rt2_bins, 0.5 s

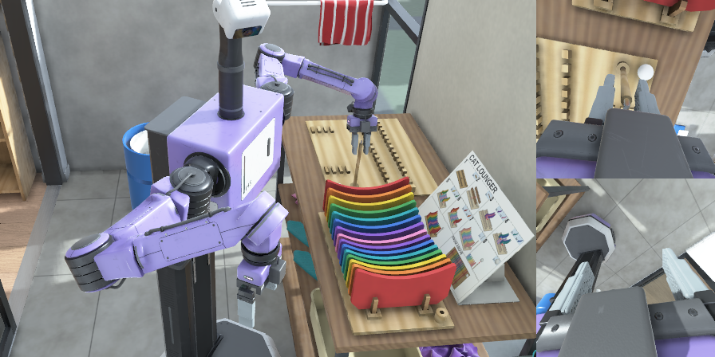R 329 -429 419, 0 0 -100, 0 -100 0, 94. L 279 537 190, 13 -23 -96, -86 -51 0, 30. Base. Camera 619 -1103 1244, -31 75 -59, 91 41 4

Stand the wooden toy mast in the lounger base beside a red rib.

0 128 128 128 128 128 128 0 128 128 128 128 128 128 237 128 128 128
